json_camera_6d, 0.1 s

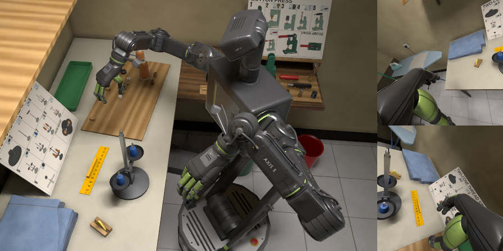R -301 -118 1418, 2 68 73, -80 45 -40, 58, tips 15 11 124, 24 83 126, 6 84 126, -10 40 66, -21 39 60. L 31 155 1012, -2 65 76, 89 -33 31, 96, tips 15 12 123, 21 -106 124, 4 -106 125, -13 -107 122, -28 -104 102. Base. Camera 1311, 2 -66 -75
{"right": {"position": [-0.301, -0.118, 1.418], "rotation": [0.598, 0.581, -0.552, -0.801, 0.447, -0.398], "gripper": 0.058, "thumb": [0.015, 0.011, 0.124], "index": [0.024, 0.083, 0.126], "middle": [0.006, 0.084, 0.126], "ring": [-0.010, 0.040, 0.066], "little": [-0.021, 0.039, 0.060]}, "left": {"position": [0.031, 0.155, 1.012], "rotation": [-0.451, -0.683, 0.574, 0.892, -0.331, 0.307], "gripper": 0.096, "thumb": [0.015, 0.012, 0.123], "index": [0.021, -0.106, 0.124], "middle": [0.004, -0.106, 0.125], "ring": [-0.013, -0.107, 0.122], "little": [-0.028, -0.104, 0.102]}, "base": [0.000, 0.000, 0.000]}

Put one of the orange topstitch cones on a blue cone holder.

{"right": {"position": [-0.315, -0.153, 1.450], "rotation": [0.563, 0.604, -0.564, -0.826, 0.422, -0.373], "gripper": 0.058, "thumb": [0.015, 0.010, 0.125], "index": [0.024, 0.084, 0.126], "middle": [0.006, 0.084, 0.126], "ring": [-0.010, 0.040, 0.066], "little": [-0.021, 0.039, 0.060]}, "left": {"position": [0.031, 0.156, 1.012], "rotation": [-0.451, -0.682, 0.575, 0.892, -0.331, 0.308], "gripper": 0.096, "thumb": [0.015, 0.012, 0.123], "index": [0.021, -0.106, 0.124], "middle": [0.004, -0.106, 0.125], "ring": [-0.013, -0.107, 0.122], "little": [-0.028, -0.104, 0.102]}, "base": [0.000, 0.000, 0.000]}
